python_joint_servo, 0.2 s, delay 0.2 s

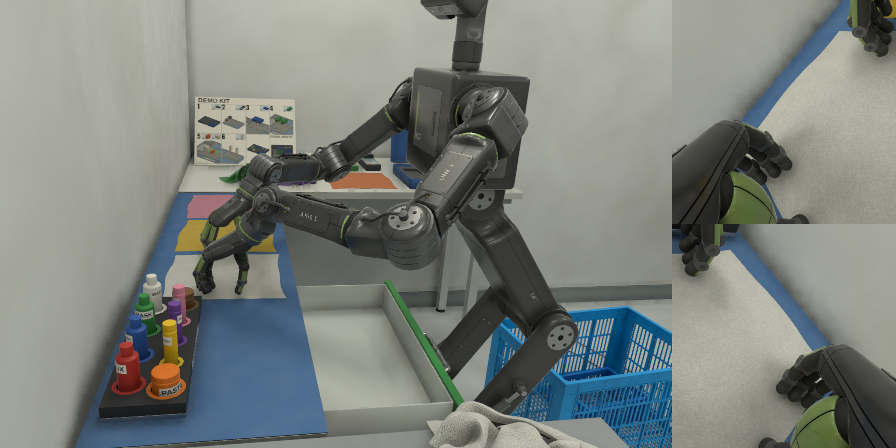R joints 43 23 -55 88 28 -66 31, 555 -68 816, 0 0 -100, 94 34 0, 44, tips 15 17 124, 21 76 125, 4 77 125, -12 77 122, -27 79 109. L joints 48 36 -63 92 37 -57 34, 557 136 819, 3 0 -100, -94 33 -2, 45, tips 15 -17 124, 21 -76 126, 4 -77 126, -13 -77 122, -27 -79 109. Torso joints 433. Base. Camera 526 1208 1321, -17 -93 -32, -98 17 5
right.servo_j([0.757, 0.395, -0.952, 1.540, 0.494, -1.150, 0.546])
right.gripper.move(0.044)
right.move_thumb(0.015, 0.017, 0.124)
right.move_index(0.021, 0.076, 0.125)
right.move_middle(0.004, 0.077, 0.125)
right.move_ring(-0.012, 0.077, 0.122)
right.move_little(-0.027, 0.079, 0.109)
left.servo_j([0.843, 0.625, -1.095, 1.600, 0.641, -1.002, 0.591])
left.gripper.move(0.045)
left.move_thumb(0.015, -0.017, 0.124)
left.move_index(0.021, -0.076, 0.126)
left.move_middle(0.004, -0.077, 0.126)
left.move_ring(-0.013, -0.077, 0.122)
left.move_little(-0.027, -0.079, 0.109)
torso.move(0.433)
base.move(0.000, 0.000, 0.000)

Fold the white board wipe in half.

right.servo_j([0.754, 0.393, -0.954, 1.529, 0.491, -1.140, 0.543])
right.gripper.move(0.045)
right.move_index(0.021, 0.077, 0.125)
left.servo_j([0.839, 0.619, -1.097, 1.588, 0.636, -0.993, 0.589])
left.move_thumb(0.015, -0.017, 0.125)
left.move_little(-0.027, -0.080, 0.109)
